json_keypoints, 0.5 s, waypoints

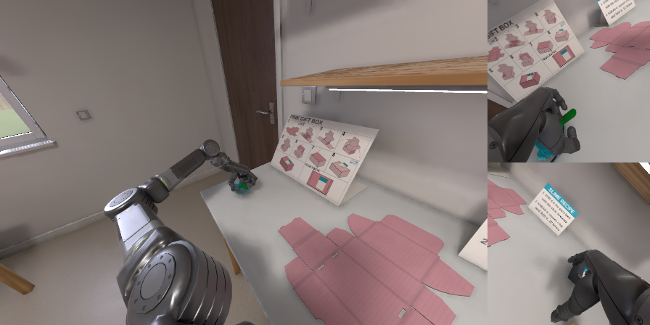R 377 -303 971, 9 1 -100, 97 23 9, 96, tips 15 -11 123, 24 104 125, 6 104 126, -10 40 66, -22 39 60. L 292 597 864, -4 -21 -98, -98 18 0, 22, tips 17 -21 107, 17 -73 108, 6 -43 74, -10 -40 66, -22 -39 60. Base. Head 65 26. Camera 109 84 1298, 31 81 -49, 89 -43 -14
{"right": {"points": [366.4, -304.5, 1090.6, 320.5, -316.3, 966.1, 432.9, -289.2, 976.1], "thumb": [14.6, -10.6, 123.2], "index": [23.9, 104.2, 124.9], "middle": [6.5, 104.5, 125.6], "ring": [-10.2, 40.1, 66.2], "little": [-21.6, 38.9, 59.9]}, "left": {"points": [296.3, 622.1, 981.5, 271.2, 600.7, 864.3, 312.0, 593.3, 864.2], "thumb": [16.8, -21.5, 106.6], "index": [16.8, -72.6, 107.7], "middle": [6.4, -43.4, 74.1], "ring": [-10.3, -39.8, 65.6], "little": [-21.7, -38.9, 59.5]}, "base": [0.0, 0.0, 0.000], "head": [1.130, 0.448]}

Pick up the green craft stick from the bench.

{"right": {"points": [367.3, -305.1, 1090.5, 321.1, -316.7, 966.1, 433.5, -289.6, 975.9], "thumb": [14.5, -11.0, 124.0], "index": [23.6, 103.9, 125.4], "middle": [6.4, 104.6, 125.6], "ring": [-10.3, 40.3, 65.6], "little": [-21.3, 39.0, 59.9]}, "left": {"points": [296.3, 622.1, 981.5, 275.8, 599.8, 864.3, 307.4, 594.1, 864.2], "thumb": [16.8, -26.5, 106.6], "index": [18.1, -63.2, 107.8], "middle": [6.4, -43.7, 73.9], "ring": [-10.4, -39.8, 65.7], "little": [-21.4, -38.9, 59.6]}, "base": [0.2, -0.4, 0.000], "head": [1.121, 0.450]}
